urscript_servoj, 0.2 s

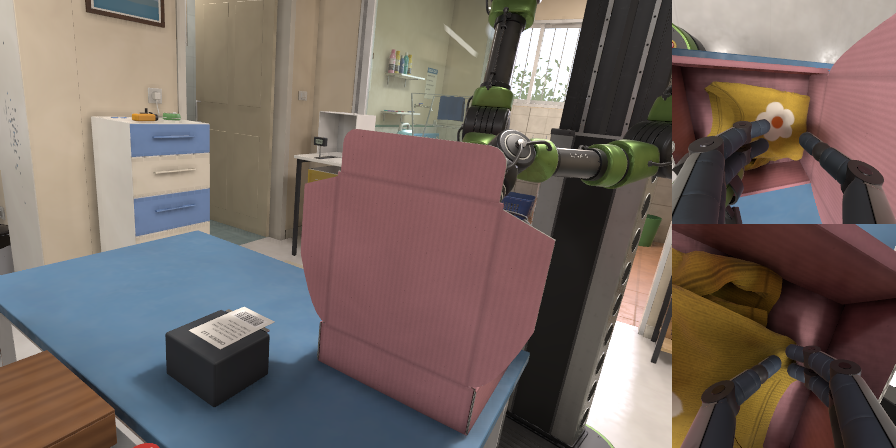R joints -20 13 59 5 -42 159, 521 -80 773, -10 -19 -98, -80 -57 20, 5, tips 0 -12 145, 12 10 147, -12 10 147. L joints -28 11 80 -39 -50 -129, 605 31 918, 24 5 -97, 96 15 25, 32, tips 0 25 145, 12 -23 146, -12 -24 146. Torso joints 767. Base. Camera 1191 339 1188, -68 -68 -28, -73 68 8
servoj([-0.3410, 0.2194, 1.0264, 0.0874, -0.7409, 2.7721]) # right
rq_move(245) # right
set_thumb([0.000, -0.012, 0.145]) # right
set_index([0.012, 0.010, 0.147]) # right
set_middle([-0.012, 0.010, 0.147]) # right
servoj([-0.4831, 0.1951, 1.3964, -0.6863, -0.8761, -2.2589]) # left
rq_move(191) # left
set_thumb([0.000, 0.025, 0.145]) # left
set_index([0.012, -0.023, 0.146]) # left
set_middle([-0.012, -0.024, 0.146]) # left
set_torso([0.767])
set_base([0.000, 0.000, 0.0000])

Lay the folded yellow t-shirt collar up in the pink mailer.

servoj([-0.3293, 0.2227, 1.0166, 0.0957, -0.7371, 2.7548]) # right
rq_move(243) # right
set_thumb([0.000, -0.013, 0.146]) # right
set_middle([-0.012, 0.011, 0.147]) # right
servoj([-0.4830, 0.1958, 1.3956, -0.6862, -0.8761, -2.2592]) # left
